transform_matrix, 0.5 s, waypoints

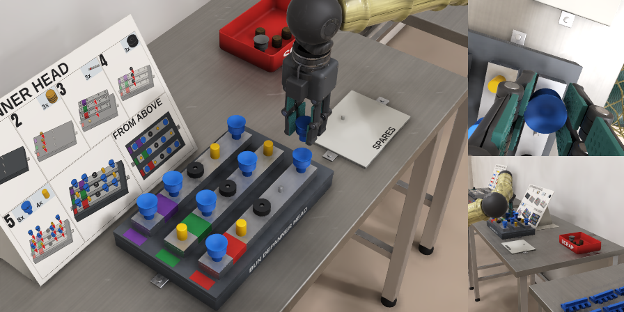R 587 -299 1001, -1 -1 -100, -97 25 0, 32. Base. Camera 343 642 1871, 27 -66 -70, -93 -38 0
matrix: -0.254 -0.967 -0.007 0.587 -0.967 0.254 -0.012 -0.299 0.013 0.004 -1.000 1.001; gripper: 0.032
base: 0.000 0.000 0.000

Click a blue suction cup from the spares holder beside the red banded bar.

matrix: -0.253 -0.967 -0.004 0.598 -0.967 0.253 -0.004 -0.213 0.005 0.003 -1.000 0.972; gripper: 0.021
